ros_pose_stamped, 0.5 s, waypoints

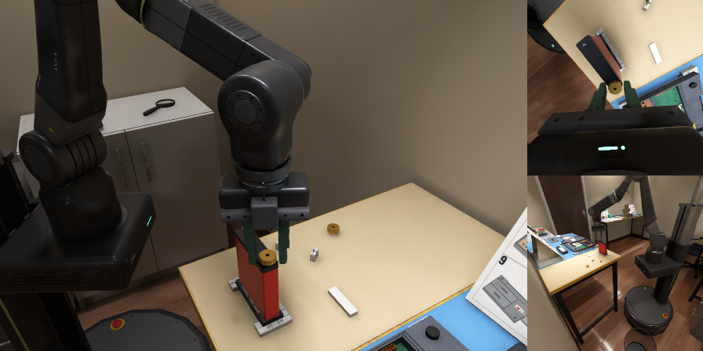R 464 -276 139, 0 0 -100, 100 -1 0, 31. Base. Camera 472 -680 504, -2 86 -51, 100 0 -4
pose: {position: {x: 0.4637, y: -0.2755, z: 0.1394}, orientation: {x: 0.710, y: 0.704, z: 0.001, w: 0.002}}
gripper: {position: 0.0313}
base: {forward: 0.0000, left: 0.0000, turn_left: 0.000}

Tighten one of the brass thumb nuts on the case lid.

pose: {position: {x: 0.4638, y: -0.2753, z: 0.1400}, orientation: {x: 0.185, y: 0.983, z: 0.000, w: 0.002}}
base: {forward: -0.0002, left: 0.0000, turn_left: 0.000}
